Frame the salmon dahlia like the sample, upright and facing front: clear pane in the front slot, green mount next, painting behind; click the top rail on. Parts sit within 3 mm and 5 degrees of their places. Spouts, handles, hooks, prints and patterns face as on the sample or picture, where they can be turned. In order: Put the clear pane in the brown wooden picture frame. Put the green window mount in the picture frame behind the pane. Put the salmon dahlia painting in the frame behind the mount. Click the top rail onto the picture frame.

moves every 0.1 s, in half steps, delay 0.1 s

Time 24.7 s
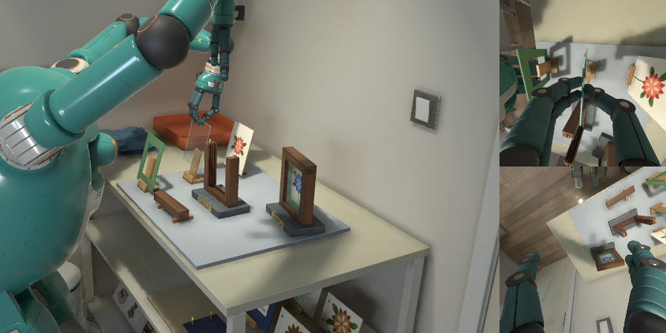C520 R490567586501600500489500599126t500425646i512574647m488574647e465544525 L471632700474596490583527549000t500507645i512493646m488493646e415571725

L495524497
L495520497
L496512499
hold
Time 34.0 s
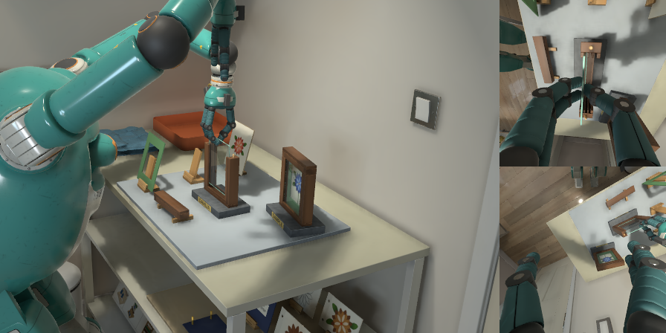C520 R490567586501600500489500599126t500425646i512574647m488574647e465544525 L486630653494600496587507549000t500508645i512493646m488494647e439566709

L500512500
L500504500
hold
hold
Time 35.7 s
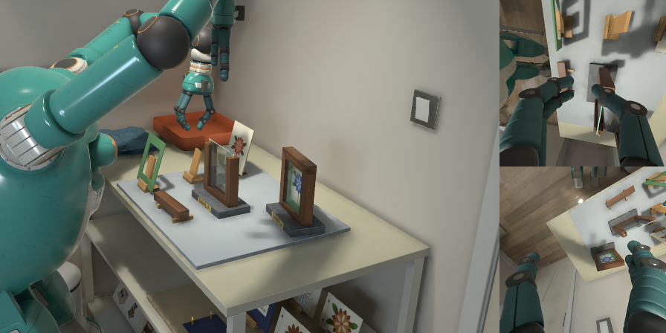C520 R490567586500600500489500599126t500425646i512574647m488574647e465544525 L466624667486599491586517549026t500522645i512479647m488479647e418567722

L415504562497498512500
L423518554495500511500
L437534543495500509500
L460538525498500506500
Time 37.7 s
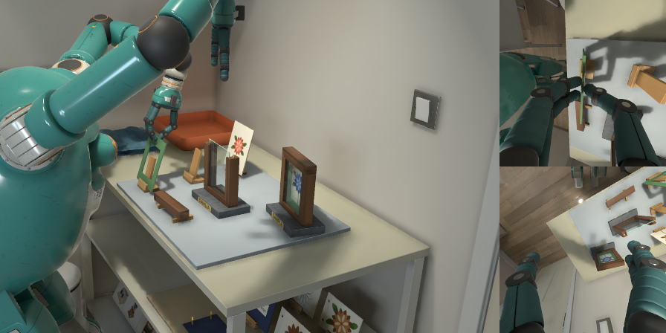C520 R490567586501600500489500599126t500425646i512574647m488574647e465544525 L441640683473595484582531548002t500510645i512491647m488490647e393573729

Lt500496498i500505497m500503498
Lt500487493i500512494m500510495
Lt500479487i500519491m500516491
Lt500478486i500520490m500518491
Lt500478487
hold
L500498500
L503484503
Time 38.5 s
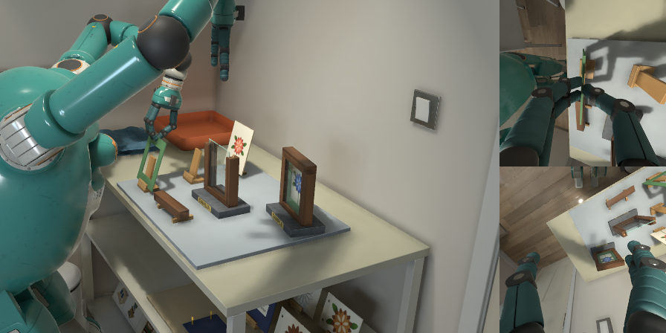C520 R490567586501600500489500599126t500425646i512574647m488574647e465544525 L441640683473595484582531548000t500507645i512493646m488493646e393573729

L507464504
L510436501503500497500
L513412497506500493500
L514398493506500491500
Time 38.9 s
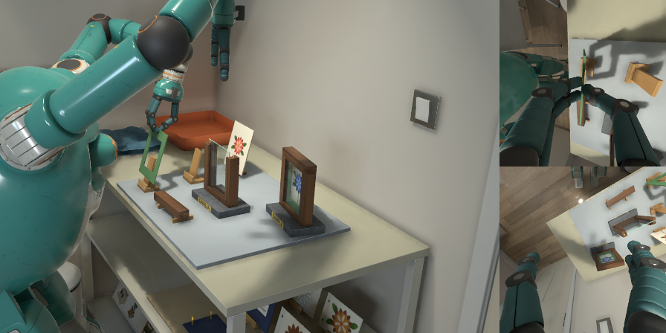C520 R490567586501600500489500599126t500425646i512574647m488574647e465544525 L442632683474595485582530548000t500507645i512493646m488493646e393572729

L513392489509500490500
L517392482509500490500e530472487
L526396474509502490500
L541408461509502490500
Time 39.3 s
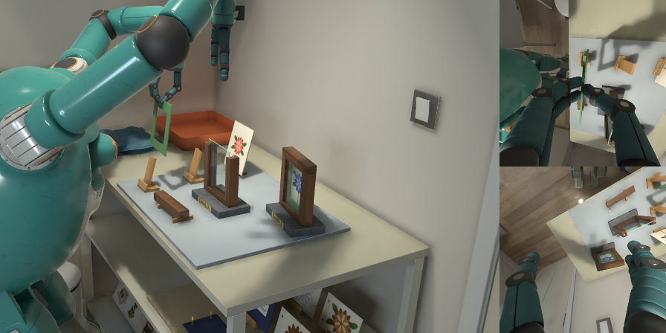C520 R490567586501600500489500599126t500425646i512574647m488574647e465544525 L445608681482598491584521550000t500507645i512493646m488493646e397568727

L555426449508500492500
L569448438508500492500
L579470430506500493500
L582488427503500495500e586468442
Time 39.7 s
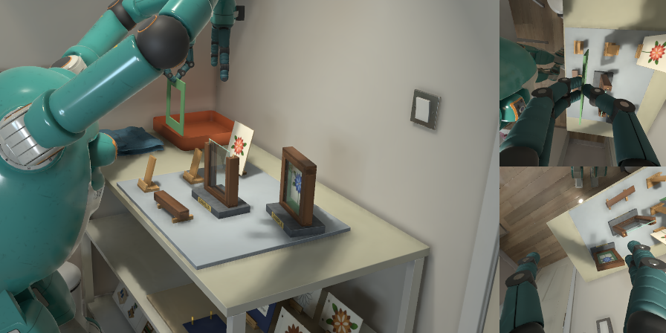C520 R490567586501600500489500599126t500425646i512574647m488574647e465544525 L457592670488599497586511550000t500507644i512493646m488493646e413559720

L582502425501500496500e578474440
L579508428501500496500
L571512436501500496500
L547518457
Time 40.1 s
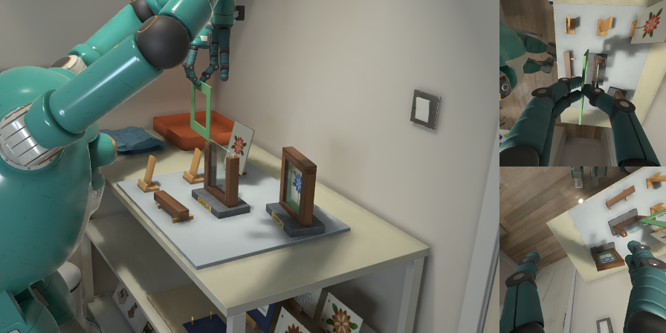C520 R490567586501600500489500599126t500425646i512574647m488574647e465544525 L475590654491600500586508550000t500507644i512493646m488493646e432553707

L524524480501500498500
L508516494
hold
hold
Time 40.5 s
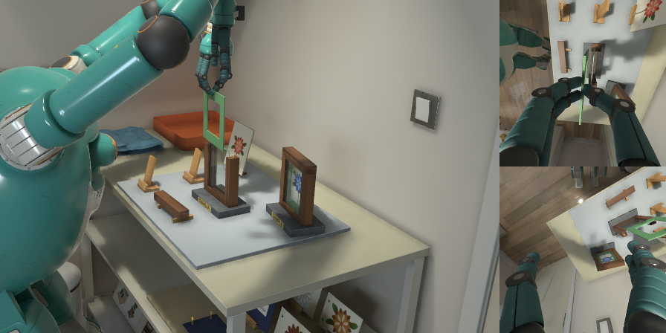C520 R490567586501600500489500599126t500425646i512574647m488574647e465544525 L482594648492600500586507551000t500507644i512493646m488493646e439554701

L500500500
hold
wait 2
L510500509
L521502516
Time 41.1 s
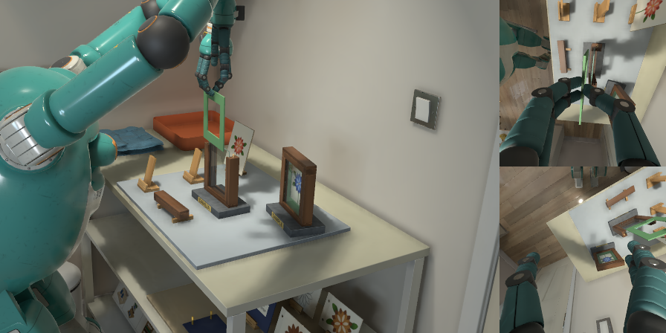C520 R490567586501600500489500599126t500425646i512574647m488574647e465544525 L482594648492600500586507551000t500507644i512493646m488493646e438554701

L526502517
L524502517
L514506510
L503512503
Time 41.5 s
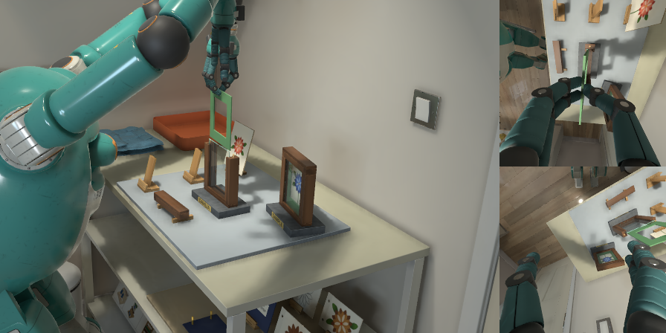C520 R490567586500600500489500599126t500425646i512574647m488574647e465544525 L487595652492600500586507551000t500507644i512493646m488493646e440555701

L500516500
L500516500
L500514500
L500512500
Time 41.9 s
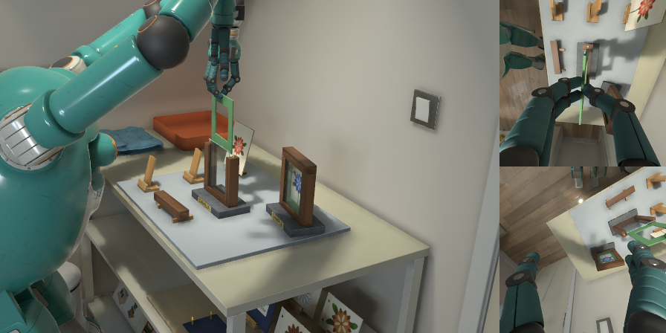C520 R490567586501600500489500599126t500425646i512574647m488574647e465544525 L488598652492600500586507551000t500507644i512493646m488493646e440556702

L499506496
L500504494
L500506494
L501510498
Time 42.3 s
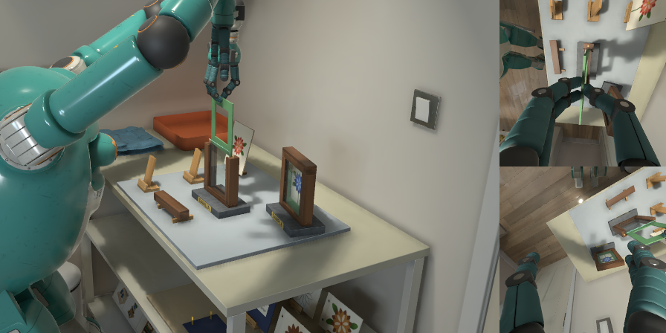C520 R490567586501600500489500599126t500425646i512574647m488574647e465544525 L488600652492600500586507551000t500507644i512493646m488493646e440557702

L500508500
hold
hold
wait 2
L501514504498500499500
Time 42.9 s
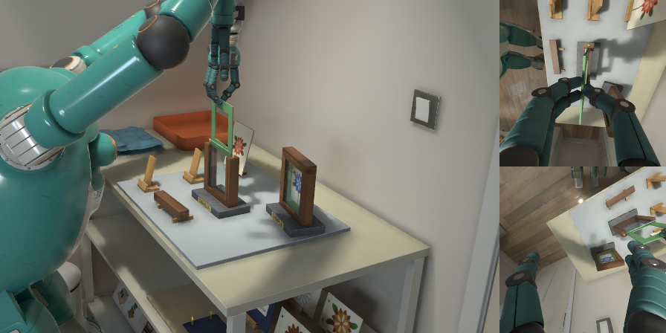C520 R490567586501600500489500599126t500425646i512574647m488574647e465544525 L488601651492600500586507551000t500507644i512493646m488493646e440557702

L500530508494498500500
L501544511494498500500
L501552511494498500500e491516518
L500566506
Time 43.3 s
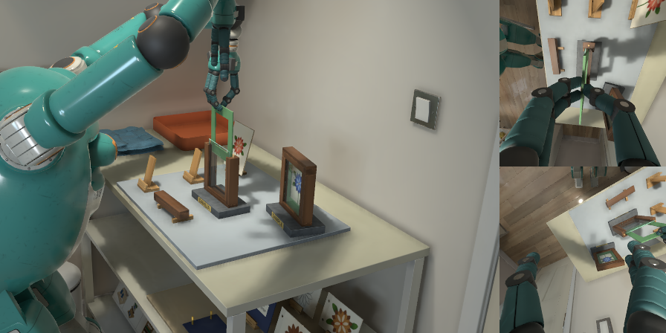C520 R490567586501600500489500599126t500425646i512574647m488574647e465544525 L488607653492600497585508551000t500507644i512493646m488493646e440560705

L498574501
L498574499
L500564500498500499500
L500548500
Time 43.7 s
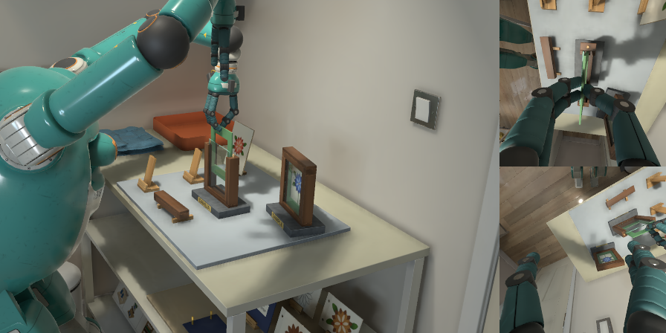C520 R490567586500600500489500599126t500425646i512574647m488574647e465544525 L488622653492600496585509552000t500507644i512493646m488493646e440565708

L498530499
L500514500
hold
hold
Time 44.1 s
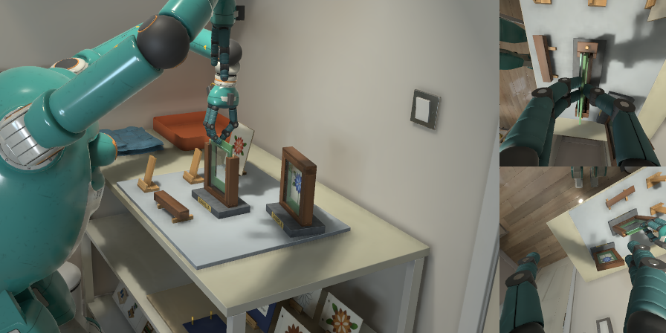C520 R490567586501600500489500599126t500425646i512574647m488574647e465544525 L488630654492600495585509552000t500507645i512493646m488493646e440568709

Lt500484491i500515493m500514493
L500498500t500494497i500505498m500505498
L500496500t500501500i500499500m500499500
L500494500t500502500i500498500m500498500
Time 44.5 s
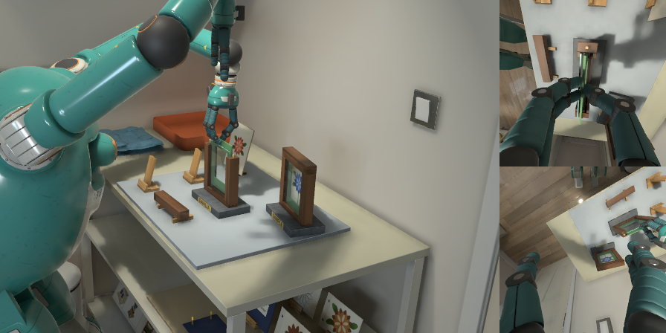C520 R490567586501600500489500599126t500425646i512574647m488574647e465544525 L488630654492600495585509552000t500508645i512493647m488492646e440568709

L502488509t500503500i500497500m500497500
L506480522499500502500t500504500i500496500m500496500
L516478550499500504500t500512500i500488500m500489500
L523480577499500504500i500489499m500489499
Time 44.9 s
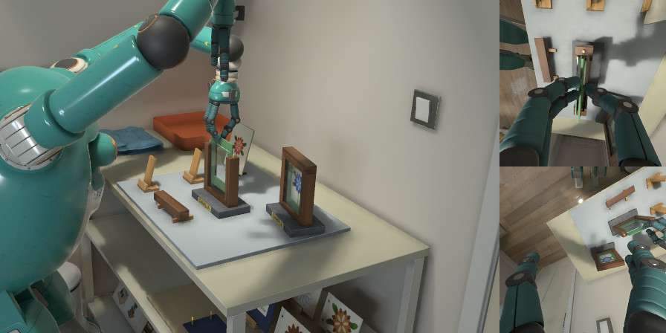C520 R490567586501600500489500599126t500425646i512574647m488574647e465544525 L489626657491599495585510551008t500512645i512487647m488487647e439568709

L528490595497500505500
L530498603497502505500i500497500m500497500e483506516
L530502605498502508500
L530500605498500506500
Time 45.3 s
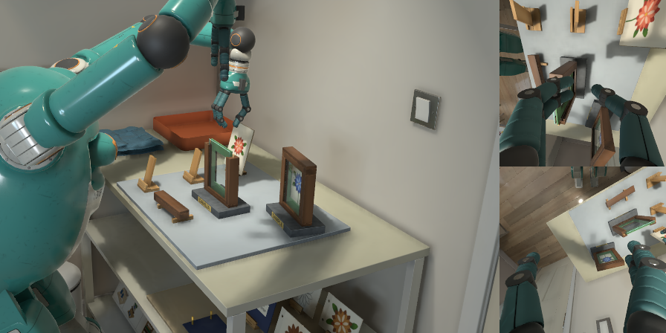C520 R490567586501600500489500599126t500425646i512574647m488574647e465544525 L494625675487599492585515551026t500522645i512479646m488478646e435569713

L530502605498500506500
L532500606498500506500
L532502604498500506500
L530504603498502506500
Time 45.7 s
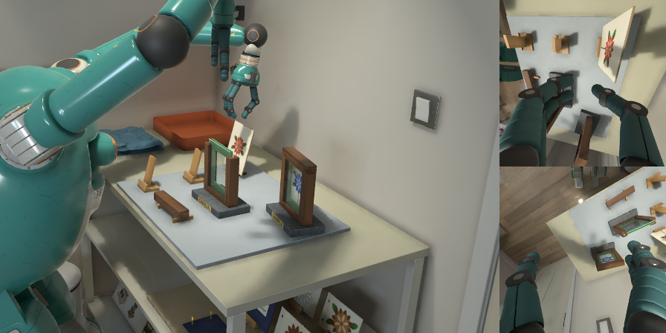C520 R490567586501600500489500599126t500425646i512574647m488574647e465544524 L501624701482598489584521550026t500522645i512479647m488479646e437572713

L525516592498502506500
L521530576499500504500
L512536547
L503534519
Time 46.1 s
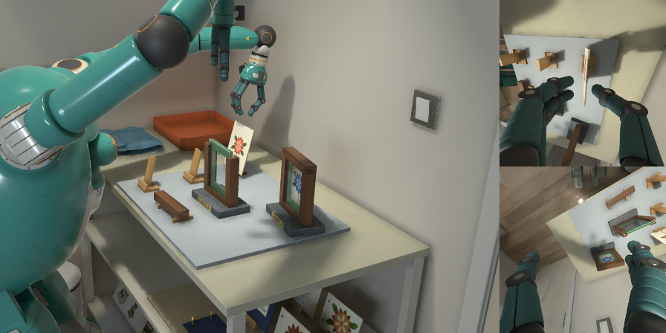C520 R490567586501600500489500599126t500425646i512574647m488574647e465544525 L505629719478597486583526549026t500522645i512479647m488479646e446578707

L499522504
hold
L501502498500500500500
L500500500
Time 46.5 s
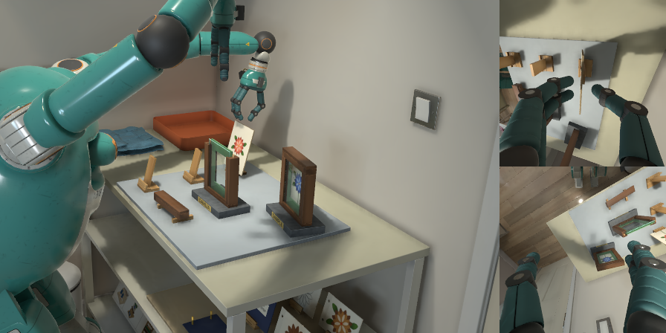C520 R490567586501600500489500599126t500425646i512574647m488574647e465544525 L505633721478597487583526549026t500522645i512479647m488479646e446581707

hold
hold
L497512497t500499500i500503500m500502500
L496524493t500496500i500505500m500504500
L494528492499500502500i500505500m500504500
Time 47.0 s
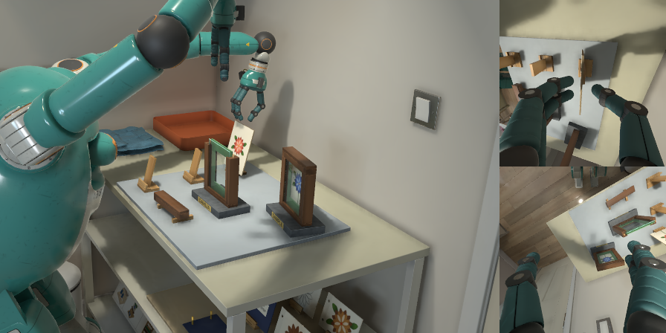C520 R490567586501600500489500599126t500425646i512574647m488574647e465544525 L505634720478597487583526549025t500522645i512479647m488479646e446581708

L493526494t500496500i500505500m500504500
L497516497t500496500i500505500m500504500
Lt500496501i500505500m500504501
Lt500496501i500505500m500504501
